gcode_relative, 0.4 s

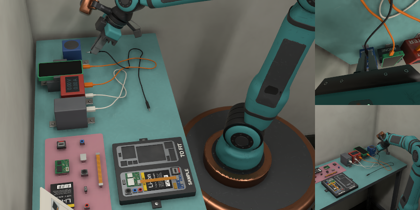R 462 -372 881, 51 -20 -84, 36 93 0, 7. Camera 940 726 1806, -40 -59 -70, -85 52 5

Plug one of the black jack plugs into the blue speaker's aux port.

G91 G1 X2.0 Y-3.4 Z-0.4 A0.0 B0.0 C0.0 S0.0
